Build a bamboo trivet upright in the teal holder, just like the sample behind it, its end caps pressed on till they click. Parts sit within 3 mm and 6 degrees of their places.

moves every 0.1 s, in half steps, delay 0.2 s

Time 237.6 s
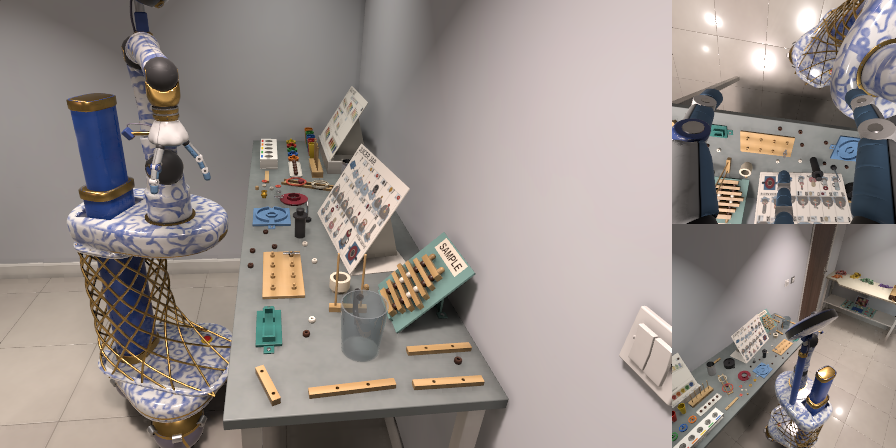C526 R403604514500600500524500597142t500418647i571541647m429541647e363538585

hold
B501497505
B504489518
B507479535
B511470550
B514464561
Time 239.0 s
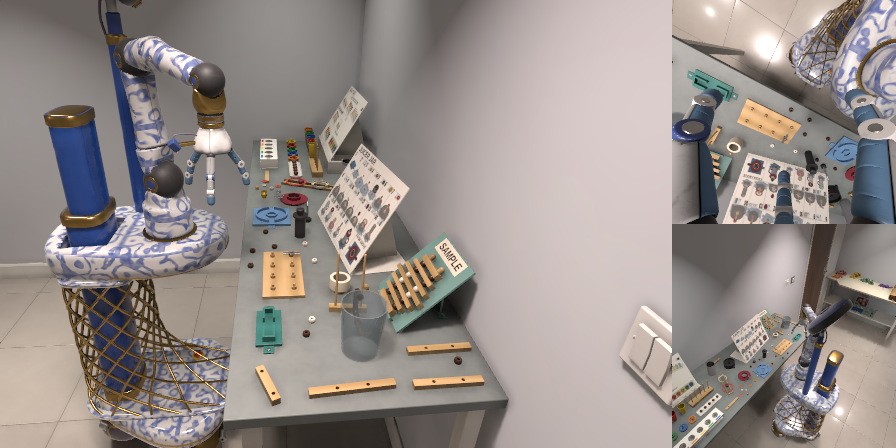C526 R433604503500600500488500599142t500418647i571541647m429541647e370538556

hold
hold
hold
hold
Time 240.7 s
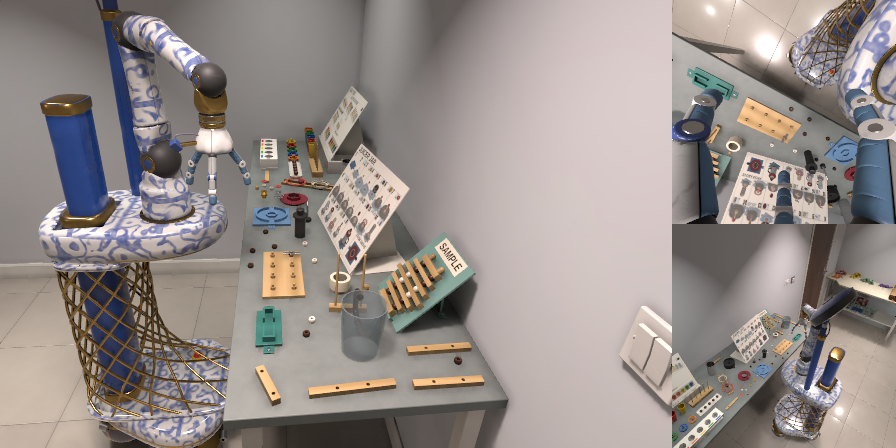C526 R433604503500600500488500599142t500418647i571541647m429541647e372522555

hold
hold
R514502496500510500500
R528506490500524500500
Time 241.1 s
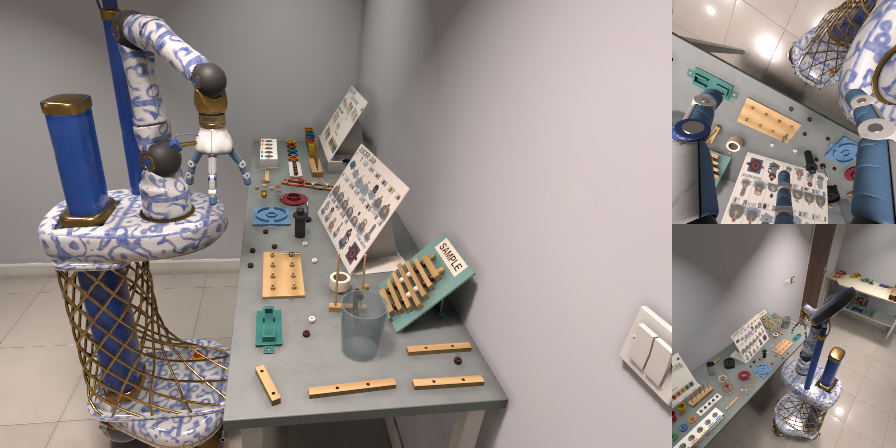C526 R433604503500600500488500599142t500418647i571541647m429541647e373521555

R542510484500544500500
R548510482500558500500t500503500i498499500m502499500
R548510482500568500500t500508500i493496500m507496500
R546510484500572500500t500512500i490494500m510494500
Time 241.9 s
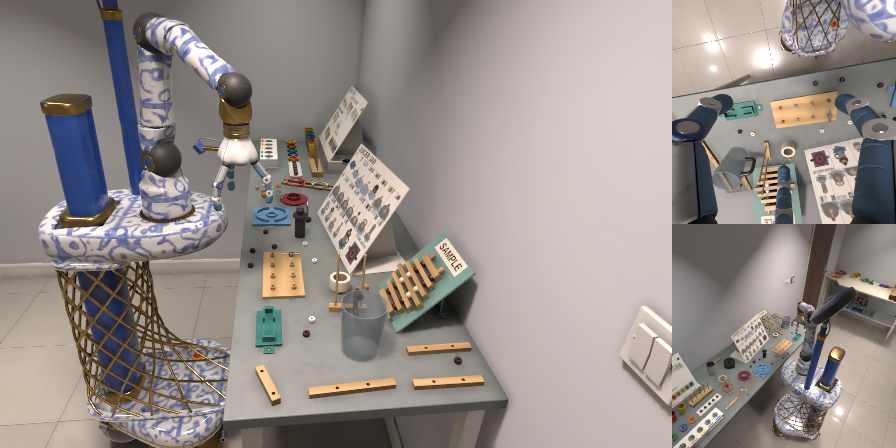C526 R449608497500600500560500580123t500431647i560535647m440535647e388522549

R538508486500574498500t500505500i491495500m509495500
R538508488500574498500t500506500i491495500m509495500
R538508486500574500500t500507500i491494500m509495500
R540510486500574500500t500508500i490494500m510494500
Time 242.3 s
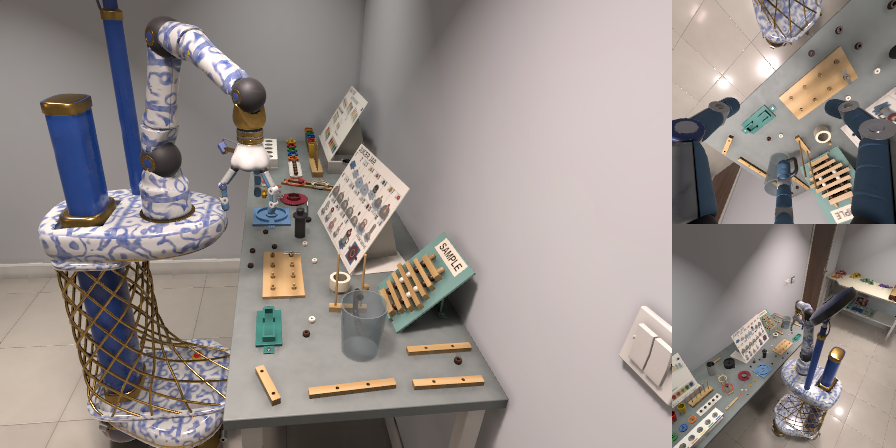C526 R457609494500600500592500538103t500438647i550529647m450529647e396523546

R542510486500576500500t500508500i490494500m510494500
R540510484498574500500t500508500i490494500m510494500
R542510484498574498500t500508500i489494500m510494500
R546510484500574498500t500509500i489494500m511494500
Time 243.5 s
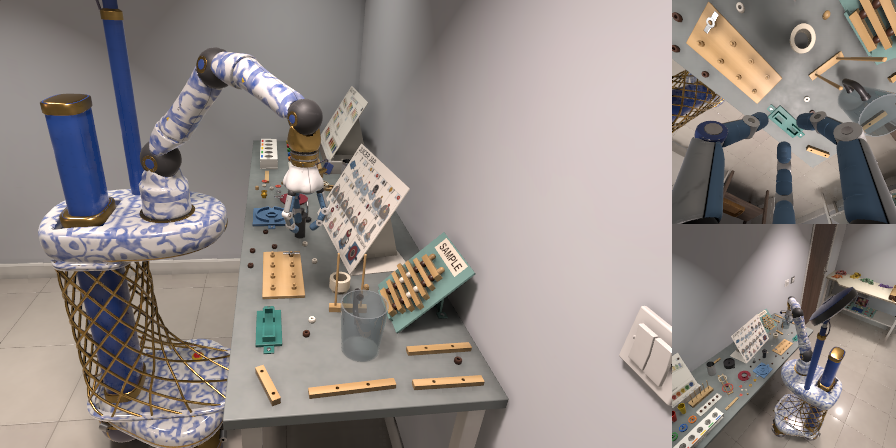C526 R489617482500600500532500405036t500471646i522512646m478513646e428539537

R578520470498530498500t500503501
R552514480498512496500t500504501
R524504490t500502499i497498499m503498499
Rt500502500i500500501m500500501
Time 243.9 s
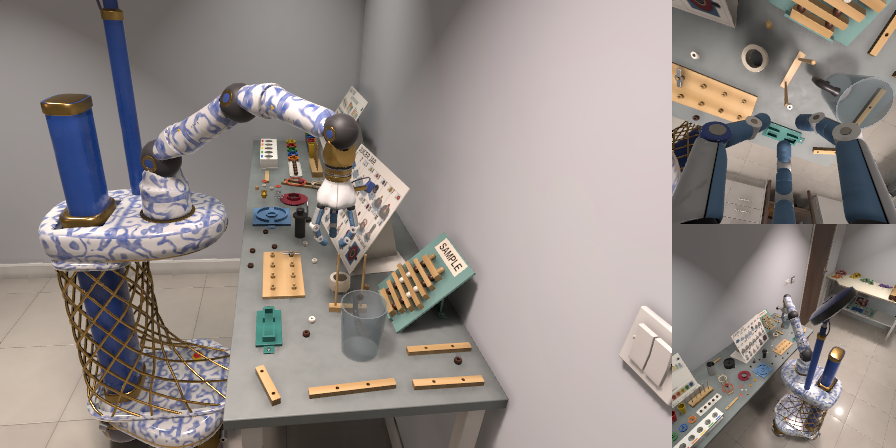C526 R507622475499600500501500400033t500474647i521512646m480512646e443557528

R502498500
Rm498501501
Ri501500500
hold
hold
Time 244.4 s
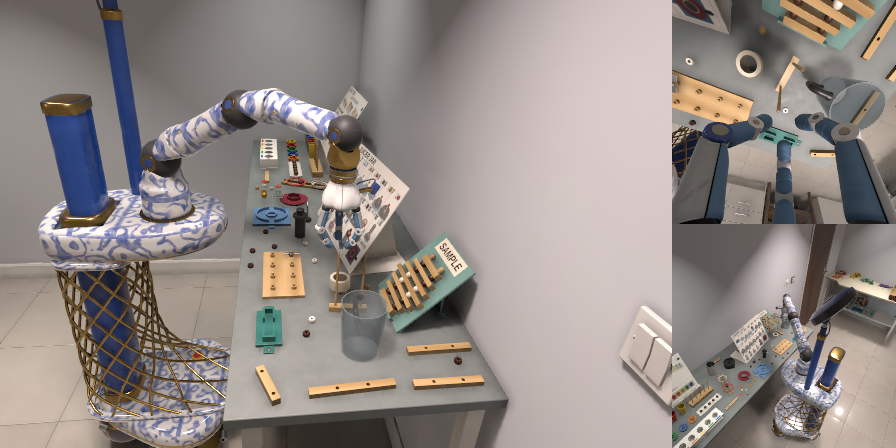C526 R509622474500600500501500400032t500476647i521512647m479512647e445561526

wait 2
R500514506500498500500t500502499i498499499m502499499
R502530512500496500500t500506498i493496497m507496497
R502546514t500503500i498499500m503499500
R502556510500498500500t500502499i497499499m503498499
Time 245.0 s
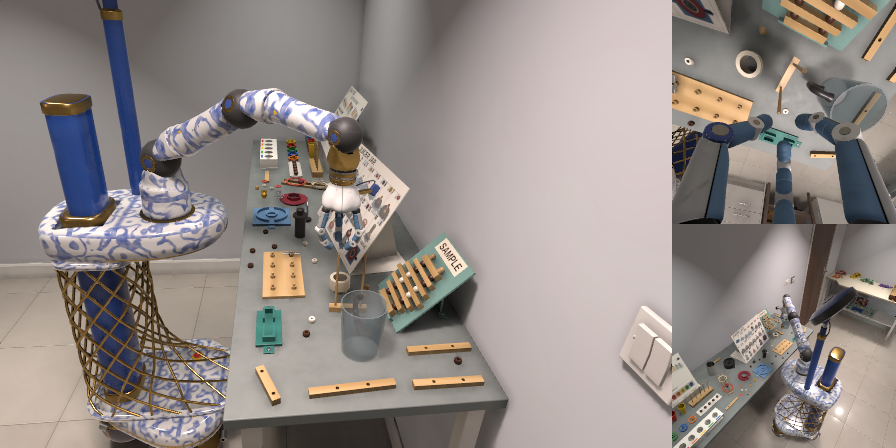C526 R509624475500600500501500400030t500477646i520511646m480511647e445560526

R500560504t500507497i491495496m509495496
R500560502t500503501i498499501m502499501
R500562500i499499502m501499502
R500560500t500500502i501501503m499501503
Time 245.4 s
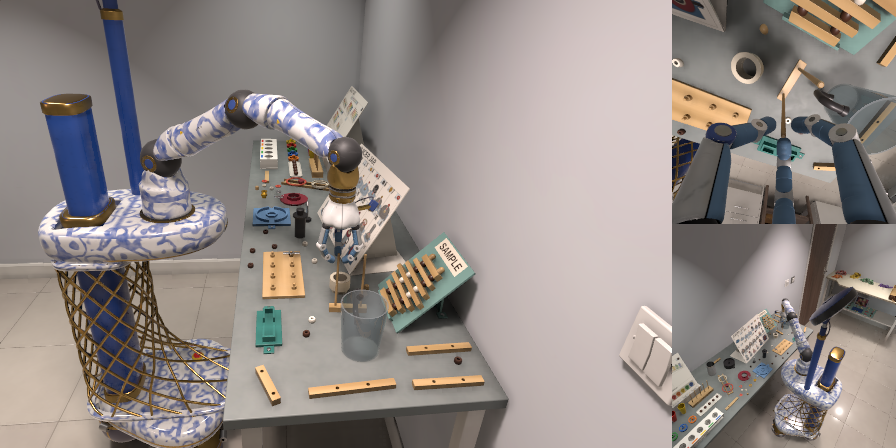C526 R509636477500600500503500400016t500483644i514508644m487508644e446561528

R500552500t500502499i497498499m503498499
R500540500t500508497i490494495m510494495
R500522500t500501500i499500500m500499500
Rm498501501
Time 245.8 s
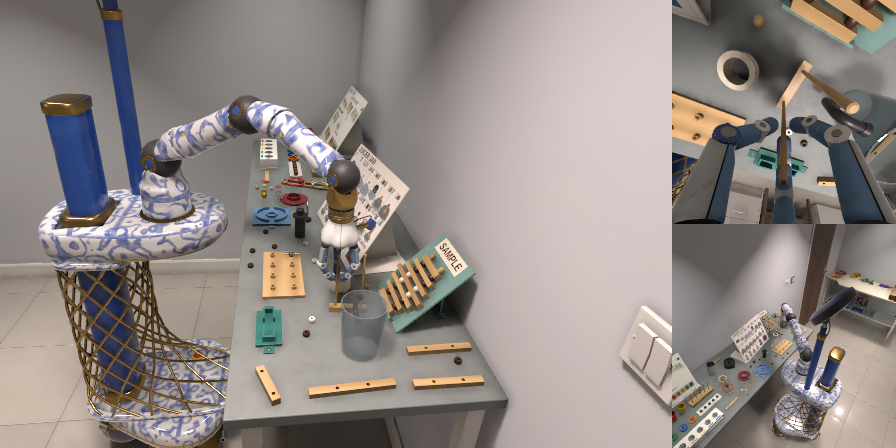C526 R509648477500600500503500400014t500485646i513507646m487507646e448564528

R500500500i505503503
Rt500501501i500500501m500500501
Rt500504501i497498501m503499501
hold
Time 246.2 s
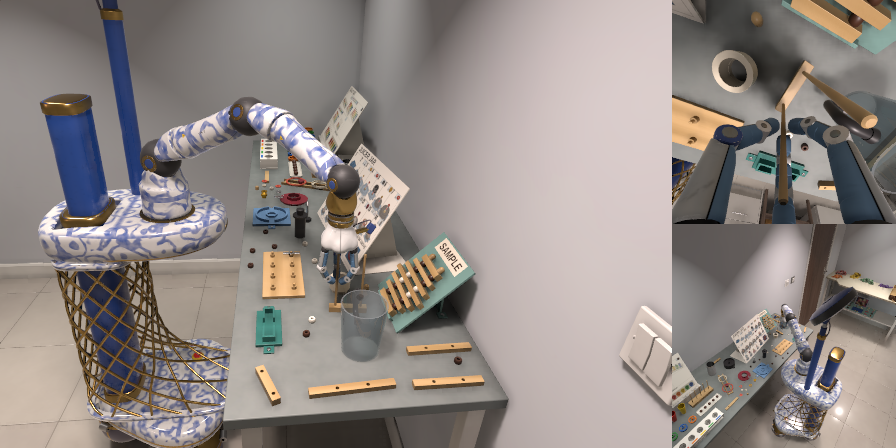C526 R509650477500600500503500400013t500485646i512508646m488507646e449565528

Rt500505500i496497500m504498500
Rt500506500i495497500m505497500
Rt500506500i495497500m505497500
Rt500503498i496498498m504498498
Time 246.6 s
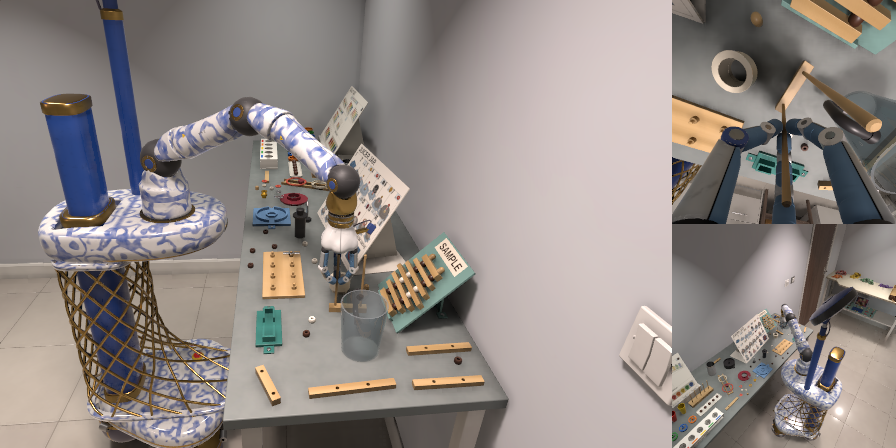C526 R509650477500600500503500400005t500490647i509505647m491505647e449565528

Rt500508494i489493492m511494492
Rt500513491i482489486m517490487
Rt500515491i481489486m519489486
Rm518490487
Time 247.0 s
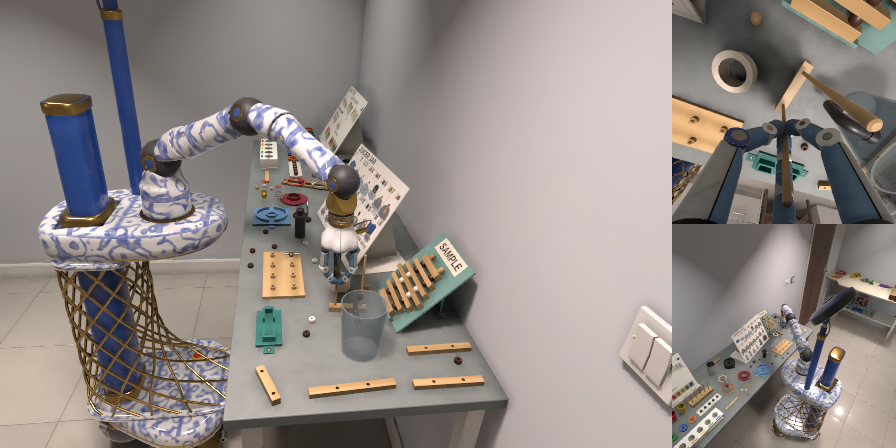C526 R509650477500600500503500400001t500492646i507504647m493504646e449565528

hold
hold
R500482500
R498464500
R494448498
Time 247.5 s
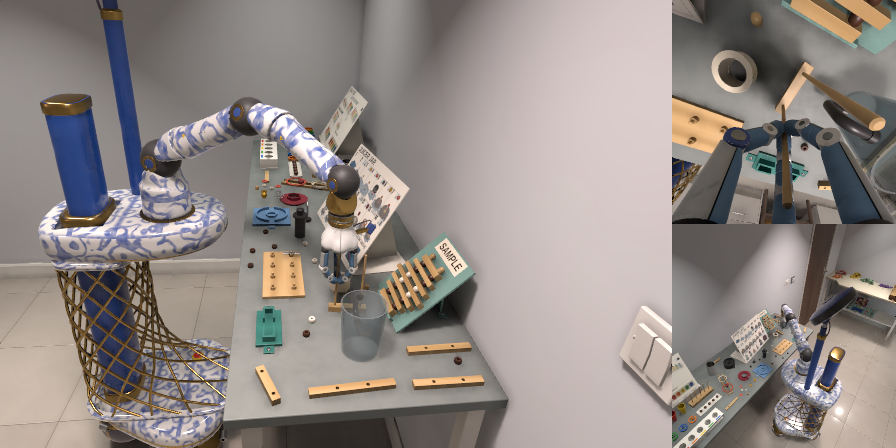C526 R509650477500600500503500400000t500492646i507504646m493504646e449565528

R492442496500498500500
R484446490500488498500
R474458486500478496500
R462466480498462492500
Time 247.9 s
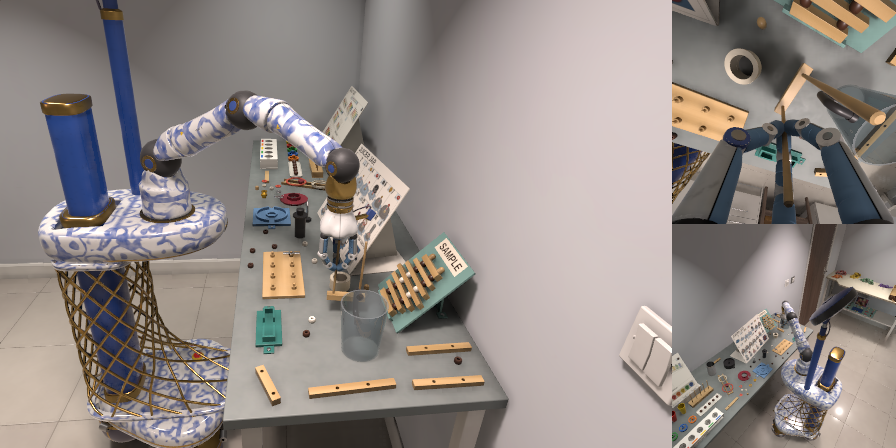C526 R508639476501600499504499400000t500492646i507504646m493504646e447562528

R456472476498448490500
R454478474496442488500e456452498
R452486474494442488500
R450492474492442488500
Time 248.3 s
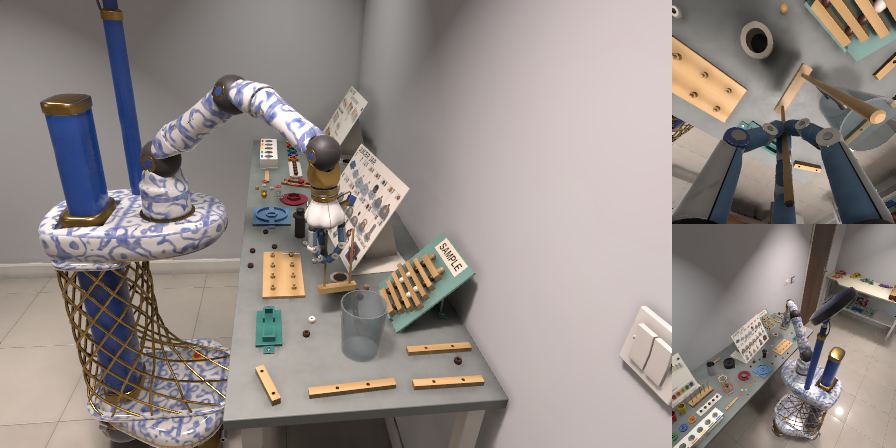C526 R500632472507600499534497406000t500492646i507504646m493504646e439553528

R448496470490442488500
R448500468490442488500
R446502468488442488500
R442506468486442488500
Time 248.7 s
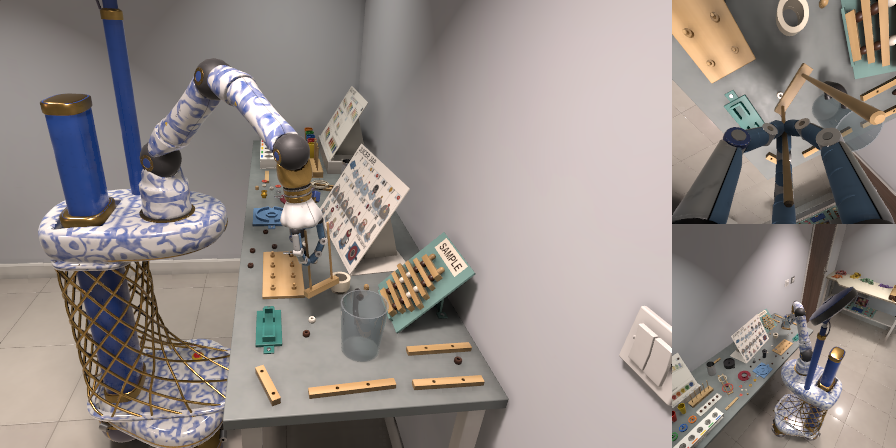C526 R490631466517599498568487428000t500492646i507504646m493504646e429544526

R440510468486442488500
R442512466484442488500
R444514466482442488500
R442520466480444488500
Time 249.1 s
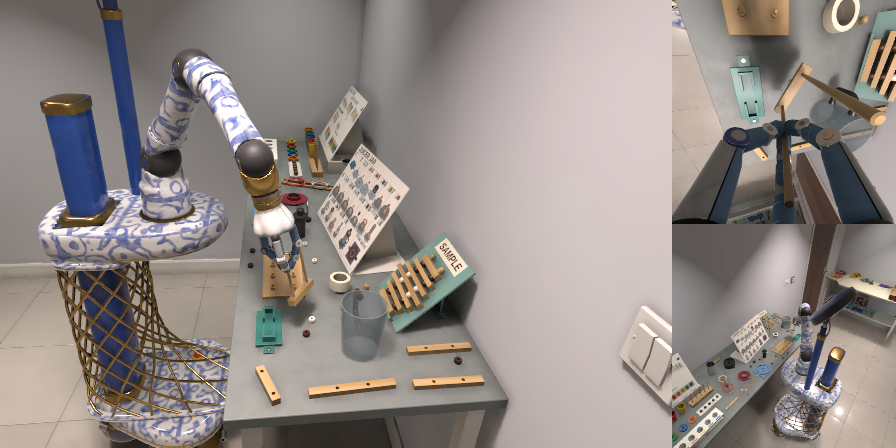C526 R478632459527596497590474464000t500492646i507504646m493504646e419538522

R442524468482448488500
R452526472486462492500
R464522478490478496500
R480514488496490498500
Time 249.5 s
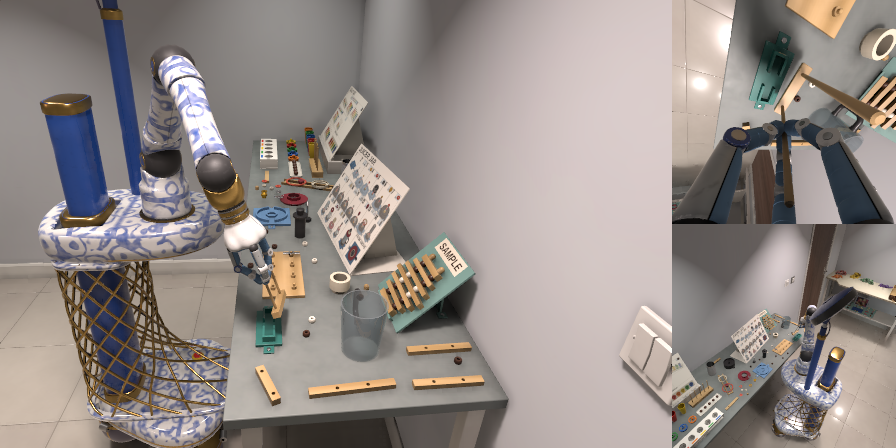C526 R465637452537593497593464506000t500492646i507504646m493504646e407537515

hold
hold
hold
hold
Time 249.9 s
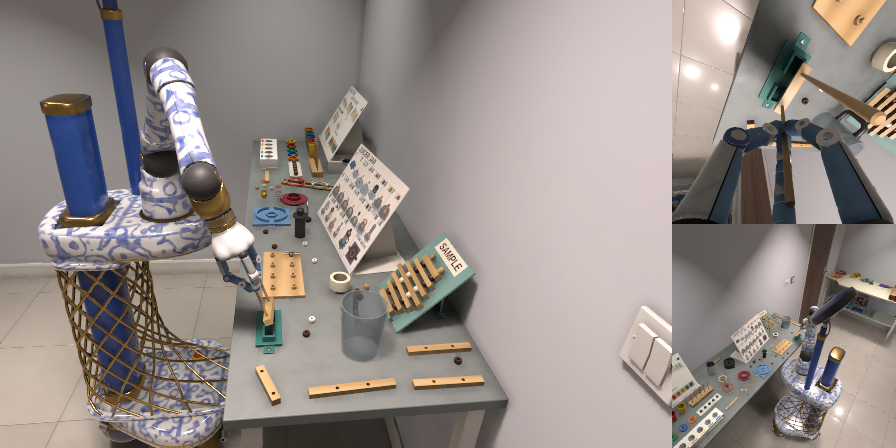C526 R462639450538593497592463511000t500492646i507504646m493504646e405537513

hold
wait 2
R498506498500498500500
R498510496500496500500
R496512496500494500500
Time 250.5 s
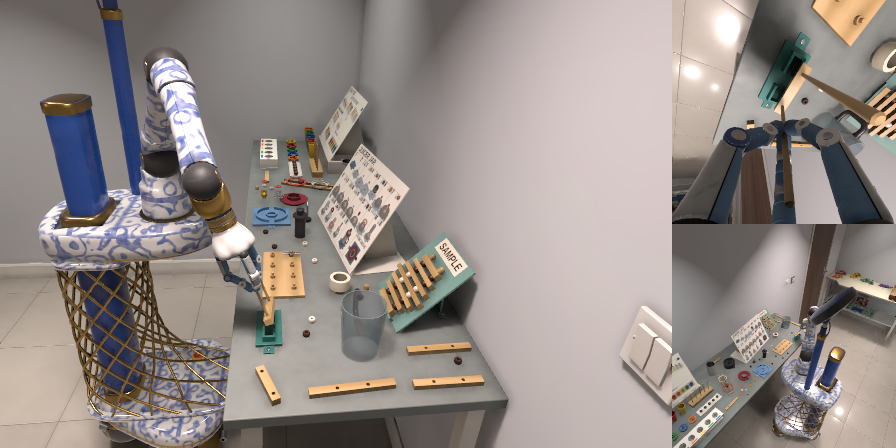C526 R462639450538593497592463511000t500492646i507504646m493504646e405537513

R496510496500494500500
R498512496
R498514498
R498512504i481491486m517491488
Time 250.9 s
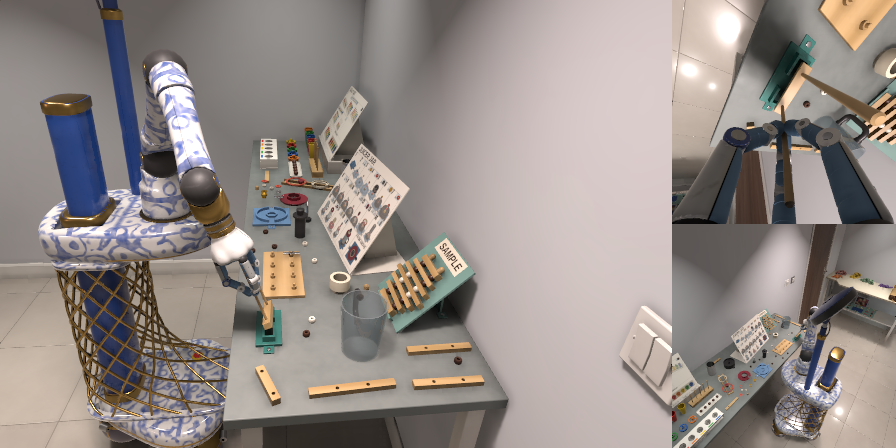C526 R462642449538593498592463515000t500492646i507504646m493504646e406539511

R498504506
R500502500506496502500
R502506492514494502500
R504510484518494504500
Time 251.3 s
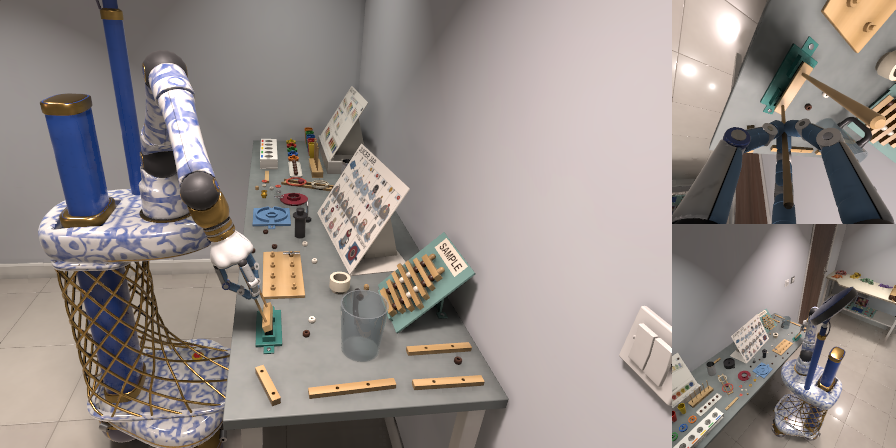C526 R461644450537593500592463515000t500492646i507504646m493504646e406539510

R502508486518494504500
R500504492512496504500
R500502496506500508500
R508498500500502518500
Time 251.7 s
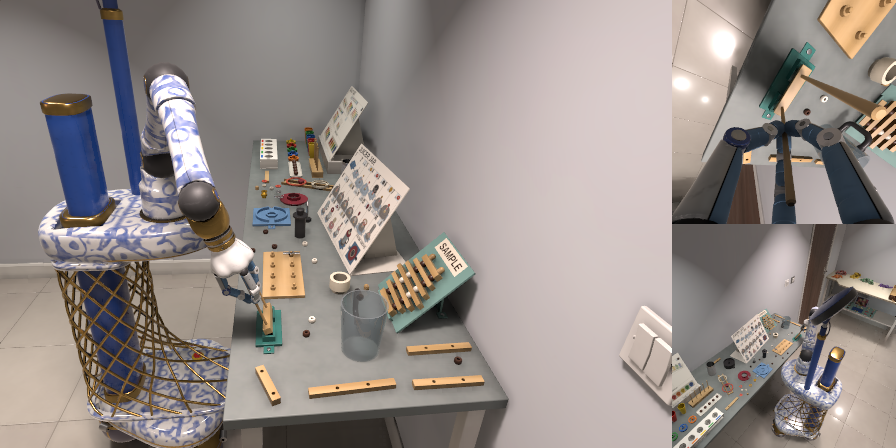C526 R462645448535593511592464515000t500492646i507504646m493504646e408544504

R518496502498500528500
R524494504496500534500
R524496504496500534500
R524498504494500532500
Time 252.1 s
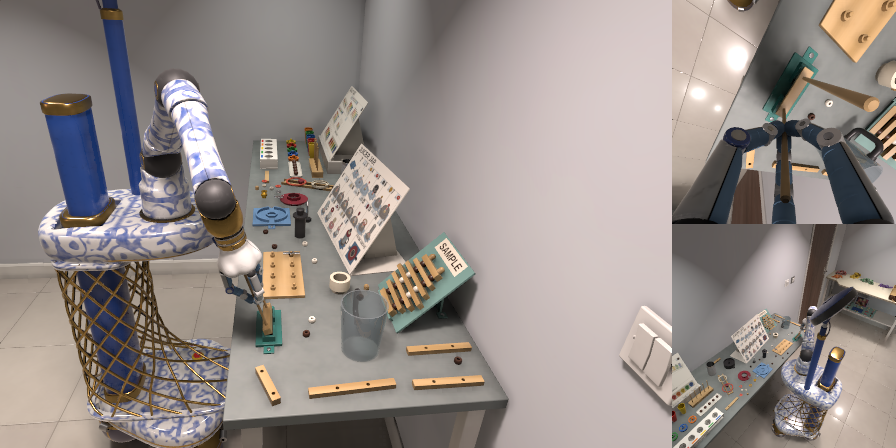C526 R464645448518598512597481514000t500492646i507504646m493504646e416549505

R524500504494500532500
R526500504496500532500
R524502502496500528500
R514504502498500518500
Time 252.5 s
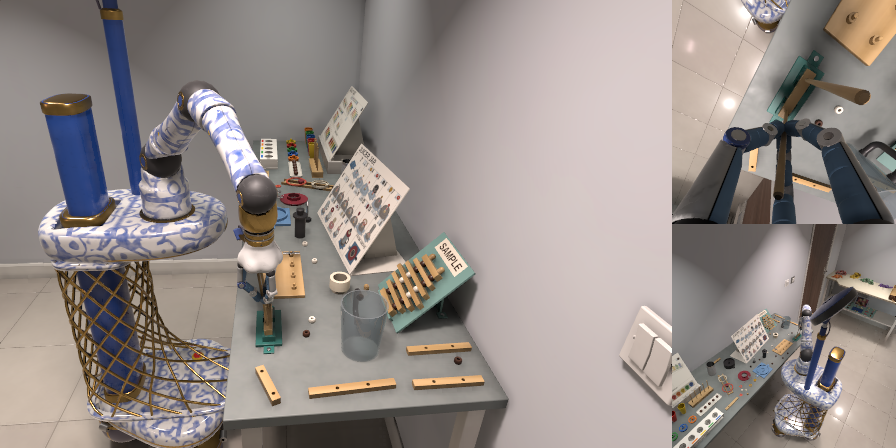C526 R469645448495599509599504515000t500492646i507504646m493504646e428556506

R504504500
hold
hold
hold
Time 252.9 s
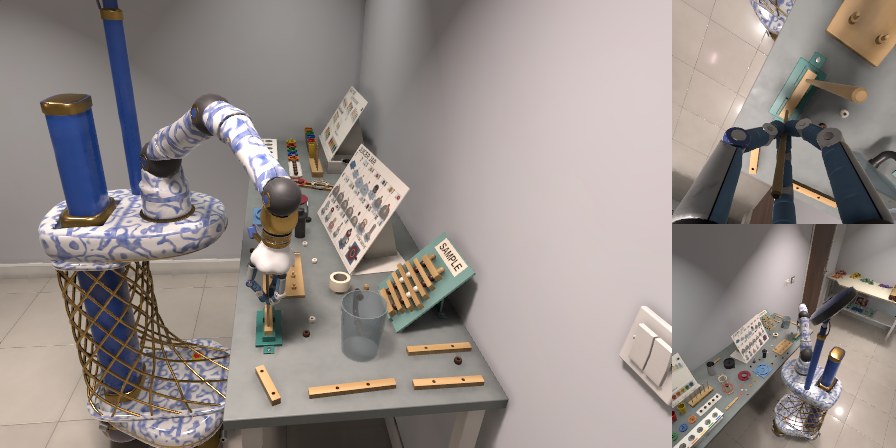C526 R470646448487599508598512515000t500492646i507504646m493504646e432561506

Ri481489487
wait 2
R500508500
R500518500t500511494i485492491m513493492
Rt500504498i495497497m505498497
R500504502t500499500i501500500m499500500
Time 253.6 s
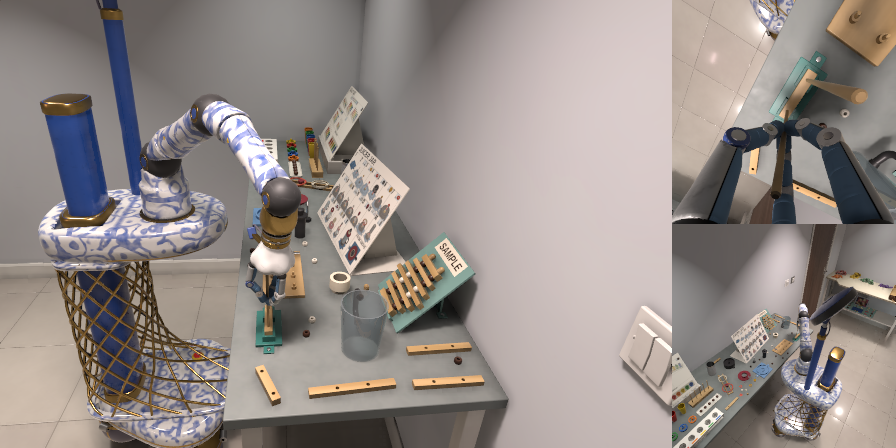C526 R471647448487599508598512515000t500492646i507504646m493504646e432561506

Rt500499500i501501500m499500500
R500500500t500498500i501501500m499501500
Rt500498499i501501499m498501499
Rt500494500i505503500m495503500
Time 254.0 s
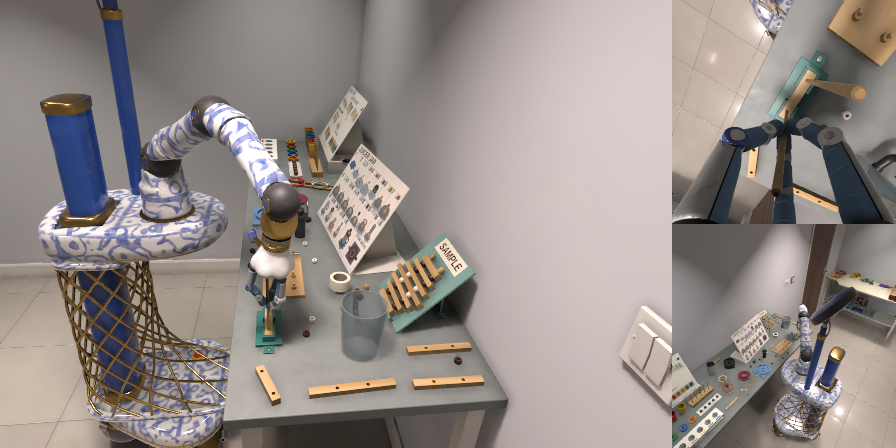C526 R471648448487599508598512515005t500490647i510505647m491505646e432561506

Rt500490500i509505499m491505500
Ri508505500
hold
Rm497502501
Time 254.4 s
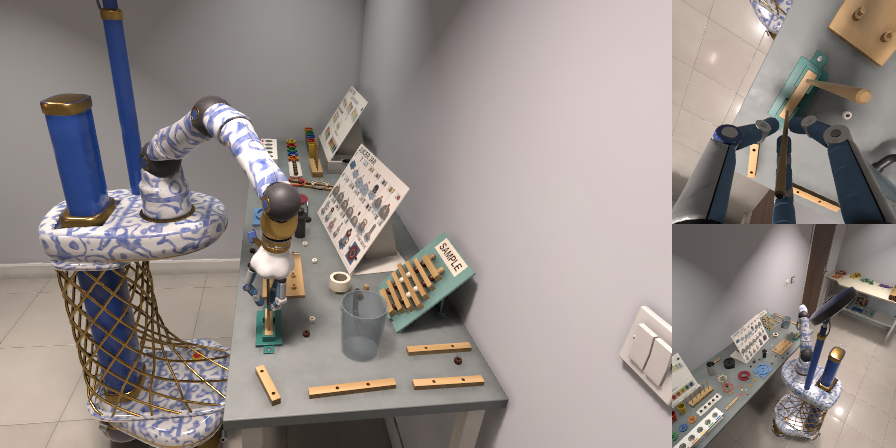C526 R471648448487599508598512515020t500481646i516509646m485509646e432561506

Rt500499500
hold
hold
hold
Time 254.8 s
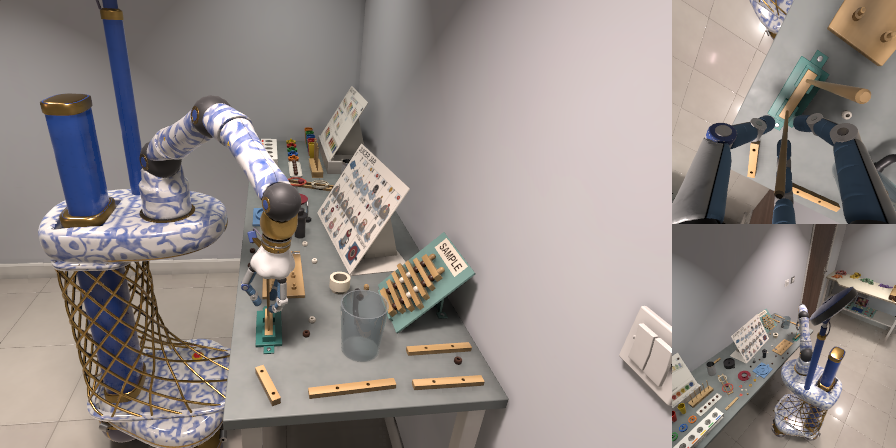C526 R471648448487599508598512515026t500479646i518511646m482511647e432561506

hold
R500480500
R498456500
R498426502
R498404502
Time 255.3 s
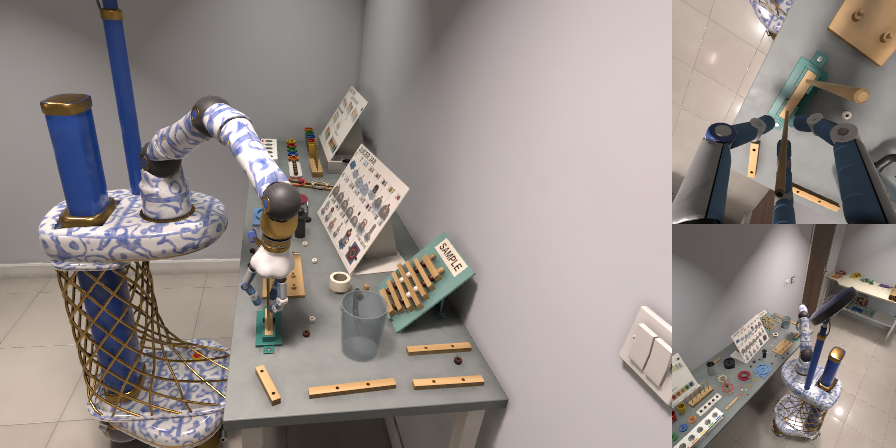C526 R471646448487599508598512515026t500479646i518511646m482511647e431560506

R500396506
R500398514
R504420542
R506448574t500497500i503502500m497501500
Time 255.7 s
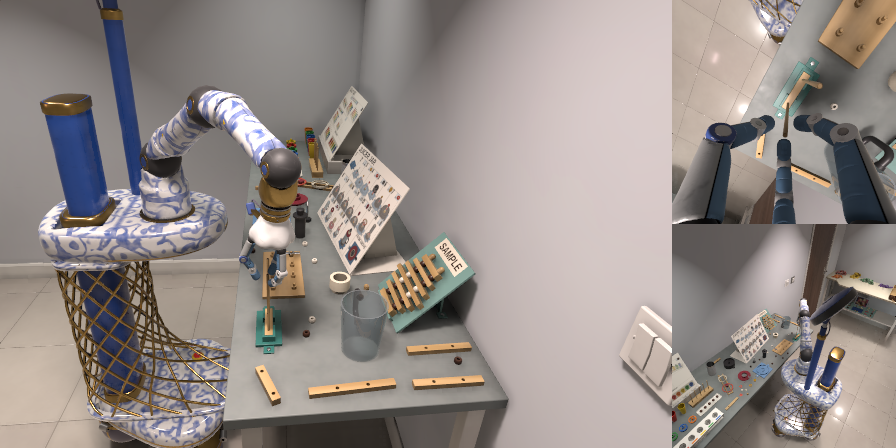C526 R470629449487599508598512515026t500479646i518511646m482511647e429556508

R508476606502498500500t500495500i504502500m496502500
R508496624502496500500t500496500
R509510630500496500500
R511516632500494498500
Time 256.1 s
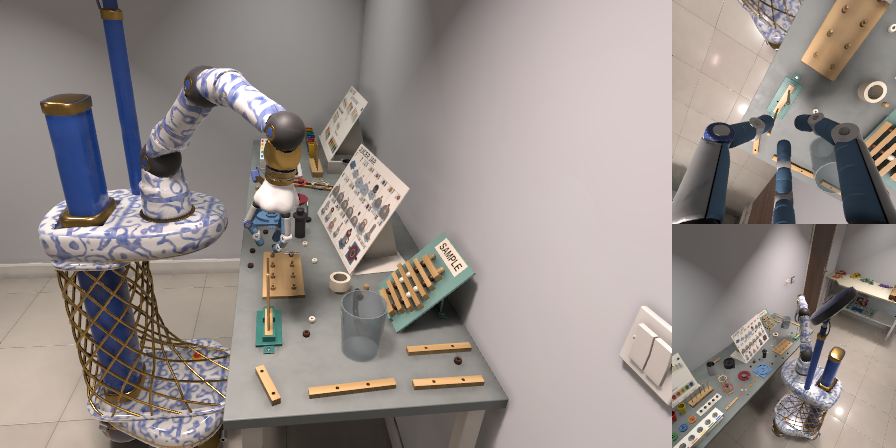C526 R472617463487599508598511515030t500477646i520512646m480511647e425545519

R511520632502492498500
R509520630502492498500
R509520630500492496500
R509522630500490496500
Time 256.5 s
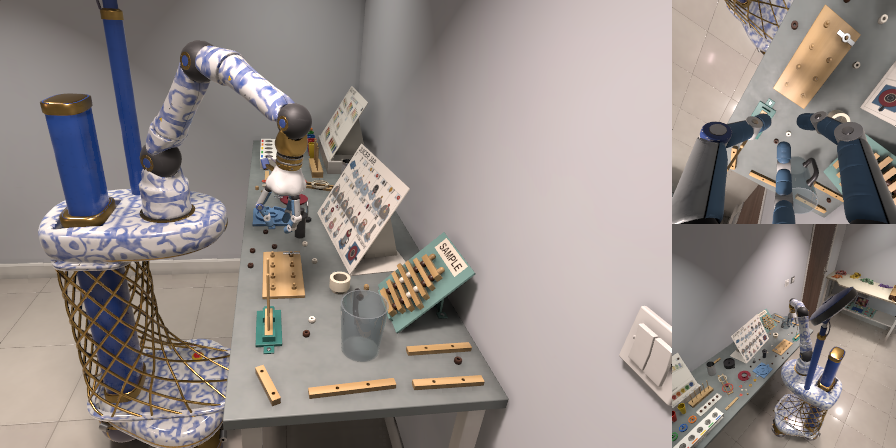C526 R474620490488599507598510520035t500475646i522513646m478513647e419534534

R509522630500490496500
R509524630500488496500
R507524630500488496500
R505524630500486496500
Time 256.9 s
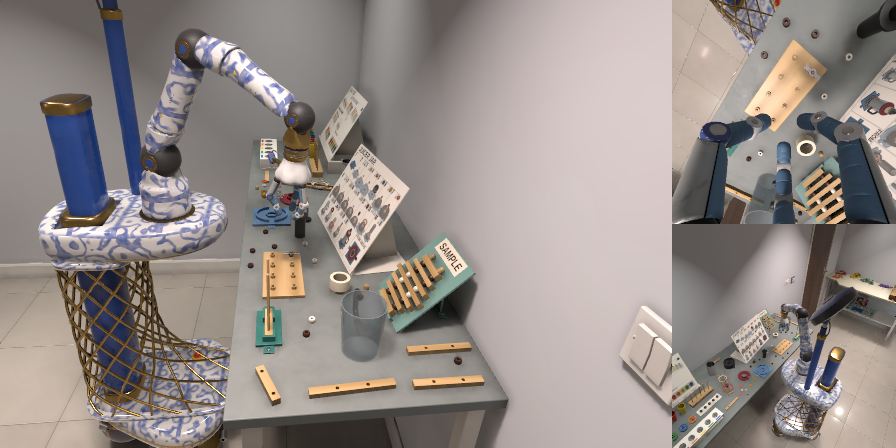C526 R477625521491599505596508527035t500475646i522513646m478513647e413528547

R504526628500486496500
R506528628500486494500
R506534628500486494500
R506540626500484494500
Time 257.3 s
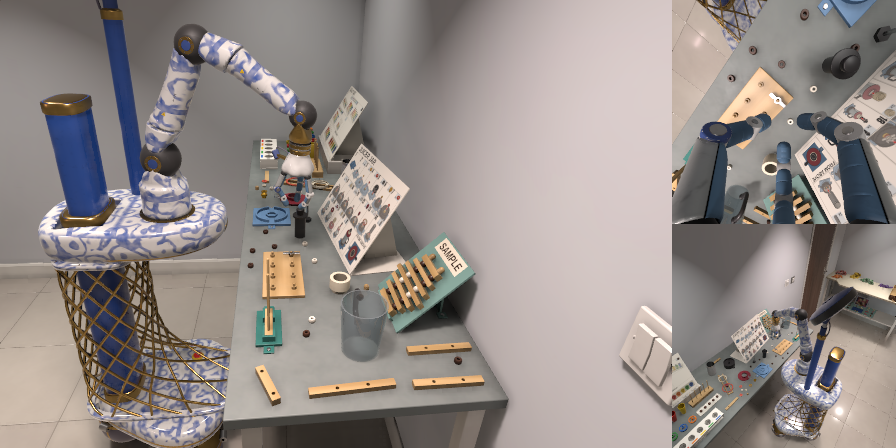C526 R478630545493600503593506535035t500475646i522513646m478513647e411527552

R510552618500482494500
R512566608498482494500
R516582590498484494500
R520592568500486494500
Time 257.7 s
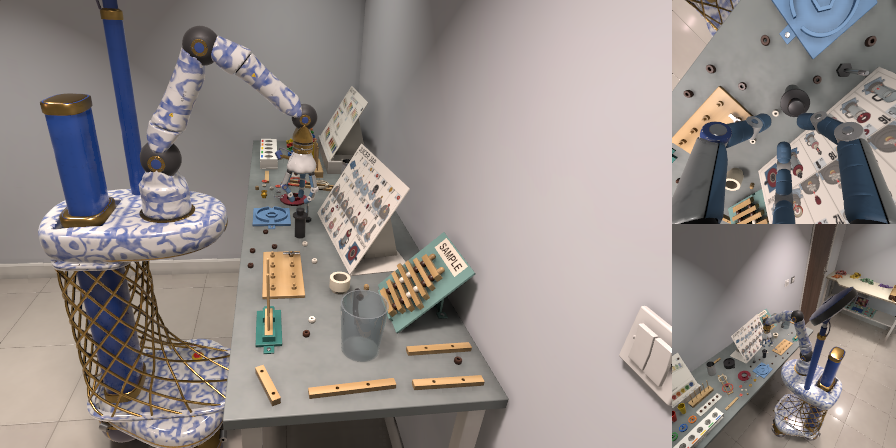C526 R480638572497600501589502546035t500475646i522513646m478513647e415529560

R518578538
R514556516
R508528502
R502510500
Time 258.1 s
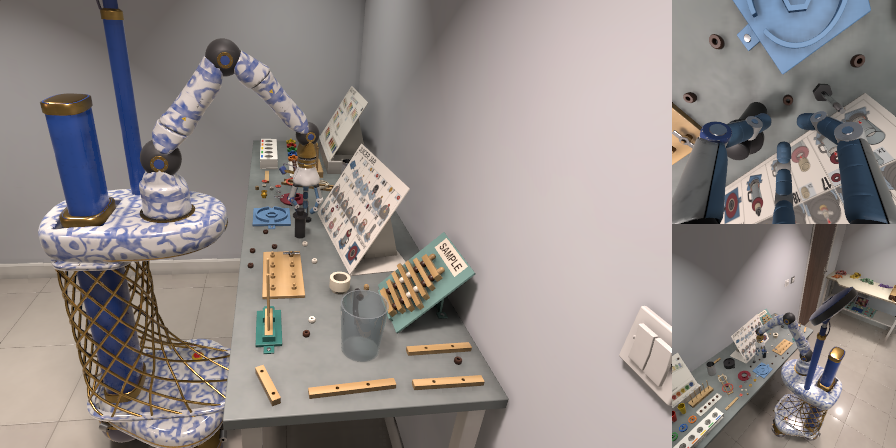C526 R483656587500600500584501554035t500475646i522513646m478513647e427536567

R500500498500500500500
hold
hold
R492512504t500503500i498499500m503499500
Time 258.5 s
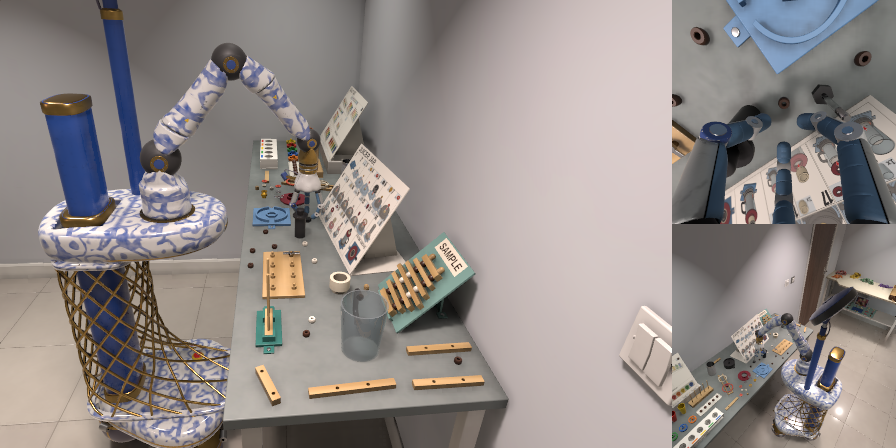C526 R484659587500600500584500554035t500475646i522513646m478513647e430538568

R484526506t500502499i498499499m503498499
R484536508t500505498i493496498m508496497e508510518
R486536506t500499500i501500500m501500500
R490532504t500502500i498499500m503498499
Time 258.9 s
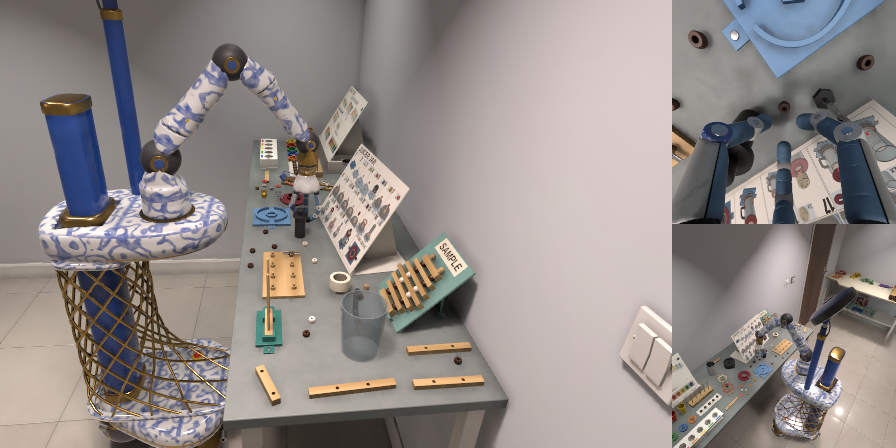C526 R483662588500600500584500554032t500477646i521512646m479512647e430539569

R496528502t500499502i501501502m498501502
R500524500t500501500i498499500m501499500
R502520500t500504499i493496498m506497498
R500510498t500499500i501500500m499501500
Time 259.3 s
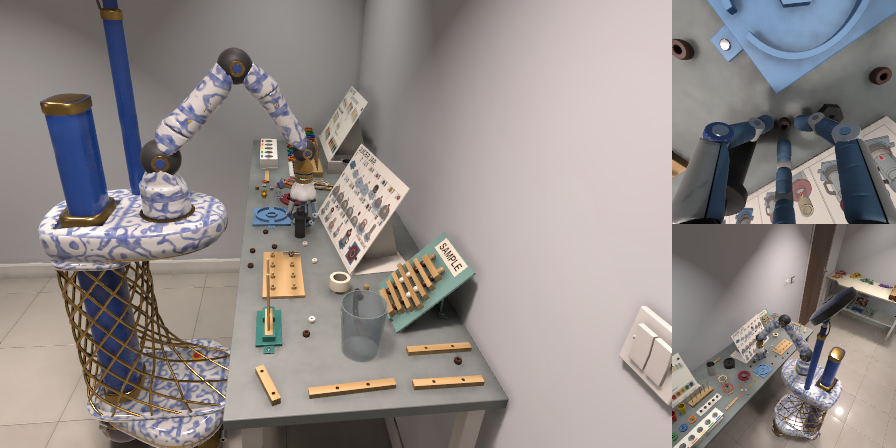C526 R481670589500600500584500554027t500478646i519511646m482510646e434543572

Rt500499501i502501501
R500502500t500497502
Rt500500501i500500501m500499501
Rt500503501i497499501m502498501
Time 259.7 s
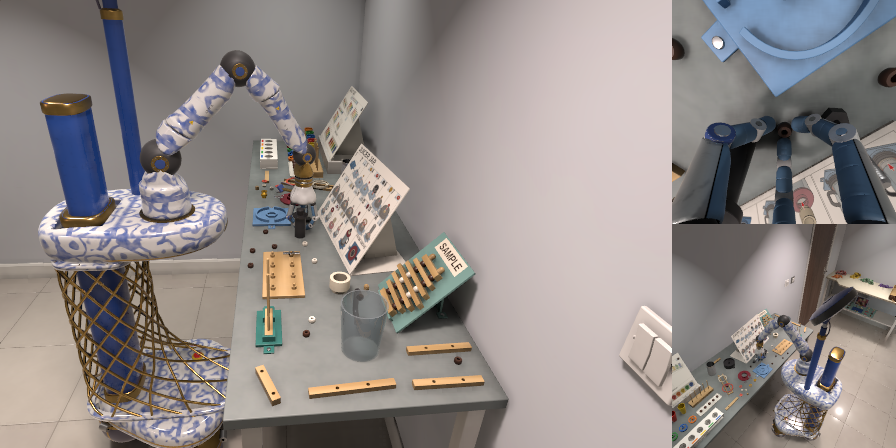C526 R481671589500600500584500554023t500480645i517509645m483510645e434543572

Rt500504501
Rt500504500i496498500m504498500
Rt500505500i496498500m504498500
Rt500505500i496497500m504498500
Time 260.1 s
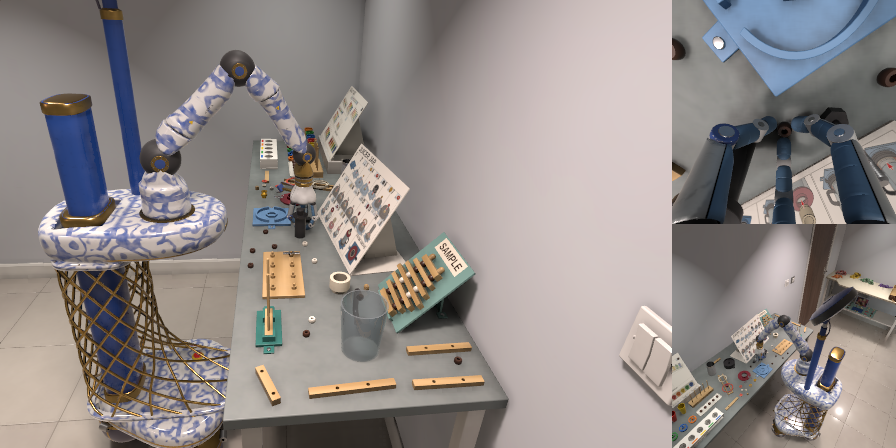C526 R481671589500600500584500554019t500483647i515509646m484509647e434543572

R502504500t500505500i496498500m504498500
Rt500501499i498499499m502499499
Rt500504497i494496496m506496496
Rt500508496i490494494m510494494
